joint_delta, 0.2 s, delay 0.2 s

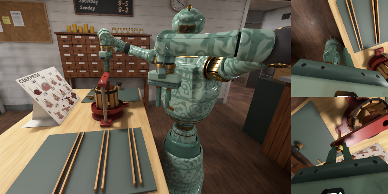R joints 120 62 -91 105 -124 131 35, 455 -329 267, 0 0 -100, 62 78 0, 20. L joints 132 55 -110 119 -104 106 -121, 417 242 227, 0 0 -100, 53 -85 0, 22. Torso joints 296. Base. Camera 726 628 442, -48 -80 -36, -86 51 2

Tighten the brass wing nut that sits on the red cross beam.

R500500500500500500500526
